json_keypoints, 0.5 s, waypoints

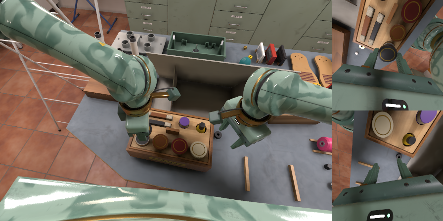R 323 -161 132, -2 3 -100, 88 48 0, 51. L 314 92 152, -1 2 -100, -99 -15 1, 50. Base. Head 6 59. Camera 129 6 572, 51 5 -86, 10 -100 0
{"right": {"points": [325.6, -164.7, 251.4, 291.9, -178.3, 131.7, 354.3, -144.0, 131.4]}, "left": {"points": [315.4, 89.5, 271.6, 279.8, 86.5, 151.9, 348.6, 97.3, 151.4]}, "base": [0.0, 0.0, 0.000], "head": [0.098, 1.029]}

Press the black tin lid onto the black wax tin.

{"right": {"points": [329.2, -271.7, 242.6, 295.4, -284.6, 122.8, 361.4, -257.9, 122.5]}, "left": {"points": [313.9, 86.4, 259.7, 283.3, 83.6, 140.0, 341.6, 92.7, 139.5]}}
